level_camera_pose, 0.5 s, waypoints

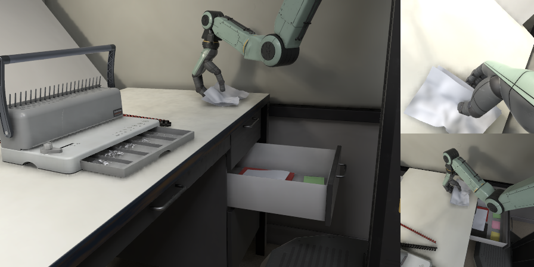R 48 268 1520, 47 87 -15, -82 50 28, 41, tips 20 25 149, 28 86 150, 5 86 150, -16 86 145. Camera 619, -1 27 96, 100 3 0
R512567630547587485418550528041t500500500i500500500m500500500r500500500

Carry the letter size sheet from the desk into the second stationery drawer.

R513567630547587485418550528025t500508500i500492500m500490500r500490500
